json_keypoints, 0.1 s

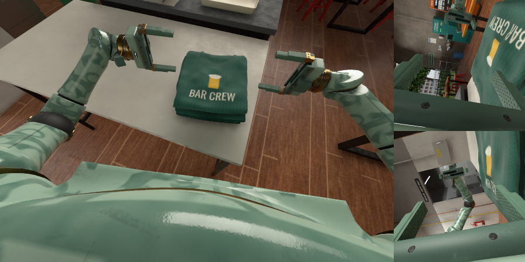R 528 -177 175, 14 99 -3, 0 -3 -100, 110. L 539 148 201, 9 -99 -9, 0 9 -100, 110. Base. Head 8 66. Camera 151 8 486, 40 6 -91, 14 -99 0
{"right": {"points": [511.2, -296.0, 178.3, 527.6, -175.4, 239.9, 527.8, -179.0, 110.0]}, "left": {"points": [528.3, 267.0, 211.1, 539.2, 153.7, 135.8, 539.2, 142.2, 265.3]}, "base": [0.0, 0.0, 0.000], "head": [0.141, 1.150]}

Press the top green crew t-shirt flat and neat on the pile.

{"right": {"points": [506.8, -249.1, 176.6, 516.9, -128.3, 239.3, 517.1, -130.8, 109.3]}, "left": {"points": [525.2, 239.2, 198.0, 533.4, 123.2, 126.7, 532.5, 116.2, 256.5]}}
